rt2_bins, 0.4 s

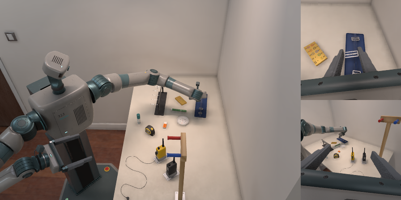R 388 -88 1274, 10 96 -27, 97 -16 -20, 128. L 286 943 873, -37 62 -69, 73 65 19, 43. Base. Camera 1192 -345 2249, -56 49 -67, 68 73 -4

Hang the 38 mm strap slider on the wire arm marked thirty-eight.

0 128 128 128 128 128 128 0 109 103 168 141 88 139 181 128 128 128
